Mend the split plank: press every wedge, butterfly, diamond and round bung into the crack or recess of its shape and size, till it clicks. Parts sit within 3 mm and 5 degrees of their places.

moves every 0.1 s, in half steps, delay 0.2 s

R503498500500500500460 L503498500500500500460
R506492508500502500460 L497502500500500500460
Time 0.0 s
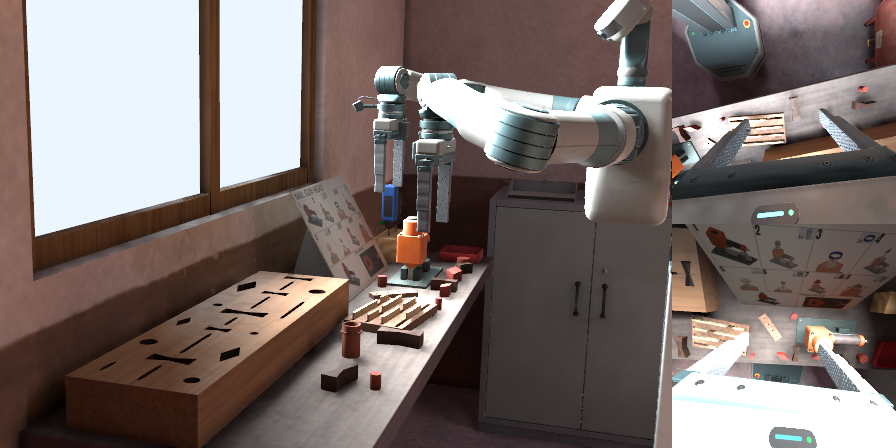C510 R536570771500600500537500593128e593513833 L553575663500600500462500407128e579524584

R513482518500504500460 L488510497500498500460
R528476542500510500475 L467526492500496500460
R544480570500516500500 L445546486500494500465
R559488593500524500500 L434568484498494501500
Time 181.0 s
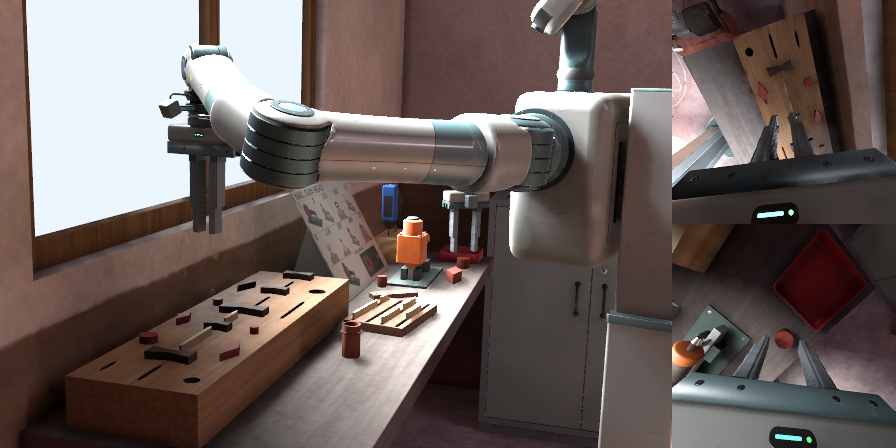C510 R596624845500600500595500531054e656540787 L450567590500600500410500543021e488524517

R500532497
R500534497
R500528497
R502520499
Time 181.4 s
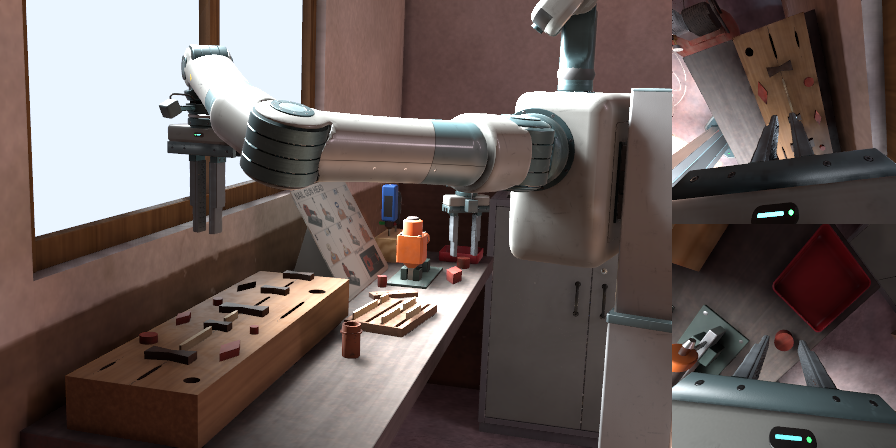C510 R596628845500600500595500531054e656541787 L450567590500600500410500543021e488524517

hold
hold
hold
R500498497500500500460
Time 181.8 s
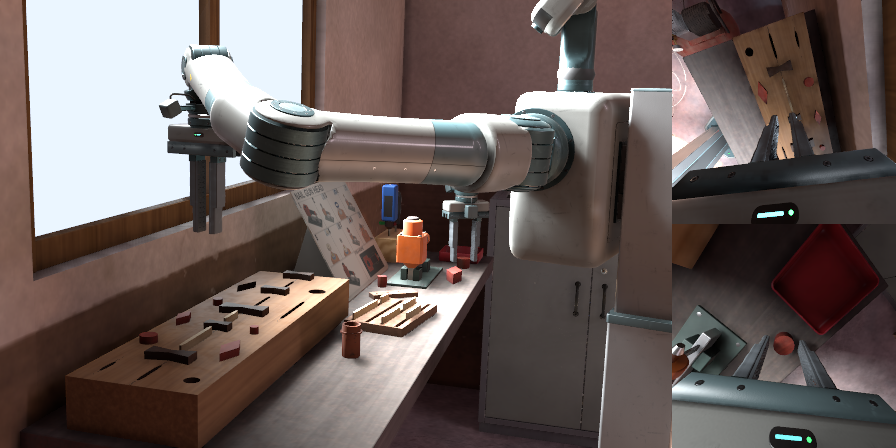C510 R596631846500600500595500531054e655543787 L450567590500600500410500543021e488524517

R500498497500500500460
R500498497500500500460
R502498499500500500490
R502490499500500500490
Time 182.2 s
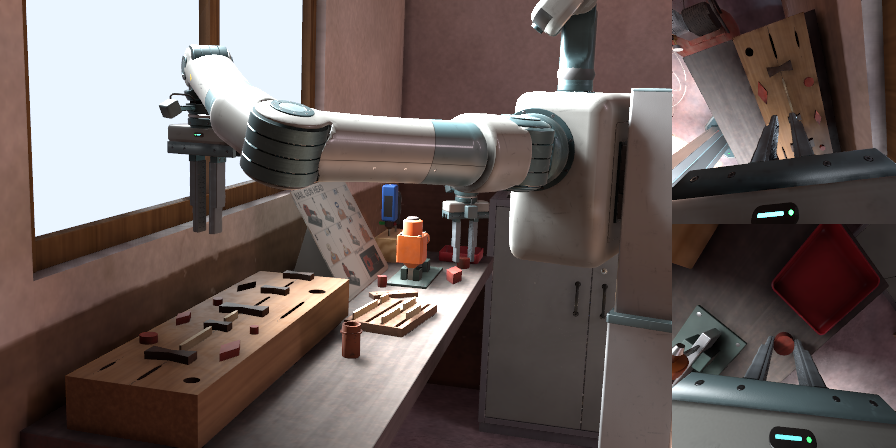C510 R596631845500600500595500531036e655543787 L450567590500600500410500543021e488524517

R502474499500500500490
R497448492
R490418480501502502500
R479396461500504500500
R467388438500506500500
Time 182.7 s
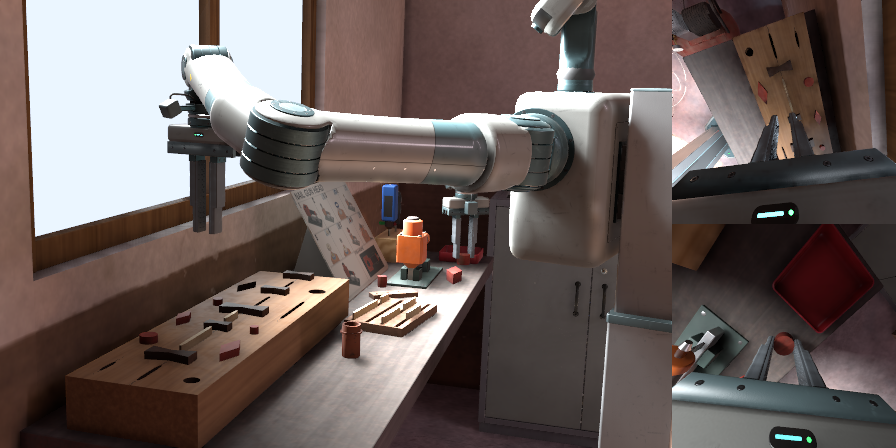C510 R596627845500600500595500531036e655542787 L450567590500600500410500543021e488524517

R454390420500508500500e511464502
R447394407500510500500
R442398401500510500500
R443400398497510500500
